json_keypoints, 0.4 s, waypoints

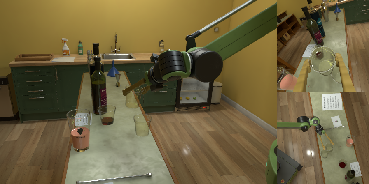R 657 396 209, 76 -30 -58, -44 -89 -10, 69. Camera 160 1094 515, 53 -78 -34, -82 -57 1
{"arm": {"points": [566.5, 432.2, 278.8, 676.7, 435.9, 213.8, 637.8, 356.0, 204.7]}}

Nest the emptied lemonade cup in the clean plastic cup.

{"arm": {"points": [549.6, 403.5, 222.6, 661.2, 391.0, 161.9, 618.6, 314.8, 161.9]}}
